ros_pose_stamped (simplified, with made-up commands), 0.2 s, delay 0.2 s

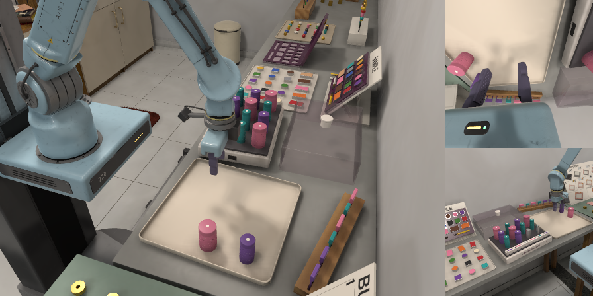R 474 32 121, 0 0 -100, -7 100 0, 49. Camera 692 -574 633, -26 75 -61, 94 33 0
pose: {position: {x: 0.4736, y: 0.0318, z: 0.1211}, orientation: {x: -0.034, y: 0.999, z: 0.002, w: 0.001}}
gripper: {position: 0.0487}

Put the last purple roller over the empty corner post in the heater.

pose: {position: {x: 0.4936, y: -0.0681, z: 0.1096}, orientation: {x: -0.033, y: 0.999, z: 0.001, w: 0.002}}
